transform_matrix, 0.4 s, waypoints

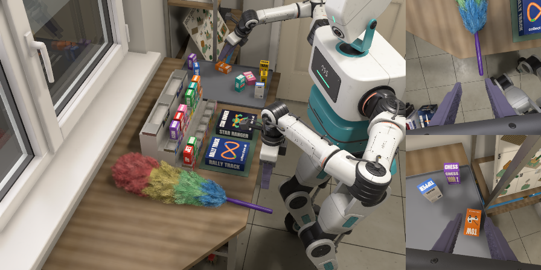R 309 -648 94, 31 -37 -88, -77 -63 0, 48. L 396 222 197, 0 0 -100, -45 -89 0, 50. Base. Camera 784 1121 1255, -15 -72 -67, -98 21 -1
right matrix: 0.555 -0.773 0.307 0.309 -0.678 -0.634 -0.371 -0.648 0.482 -0.002 -0.876 0.094; gripper: 0.048
left matrix: 0.893 -0.450 0.002 0.396 -0.450 -0.893 -0.004 0.222 0.003 0.003 -1.000 0.197; gripper: 0.050
base: 0.000 0.000 0.000

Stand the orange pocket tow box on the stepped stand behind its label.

right matrix: 0.561 -0.768 0.309 0.308 -0.672 -0.641 -0.371 -0.649 0.483 0.001 -0.876 0.025
left matrix: 0.893 -0.450 0.002 0.397 -0.450 -0.893 -0.003 0.222 0.003 0.002 -1.000 0.197
